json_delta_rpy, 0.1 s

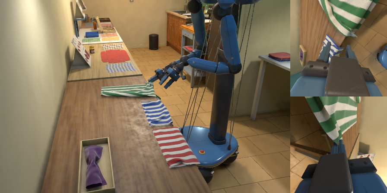R 452 -153 824, 88 0 -47, 47 0 88, 5. L 415 123 896, 69 3 -73, -69 -27 -67, 50. Base. Camera 846 1639 1540, -18 -89 -42, -98 20 -2

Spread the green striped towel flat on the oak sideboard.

{"right": {"grip": 0.00}, "left": {"position": {"x": 4.0, "y": -1.6, "z": 1.9}, "rotation": {"roll": -2.2, "pitch": 1.7, "yaw": 2.9}}}
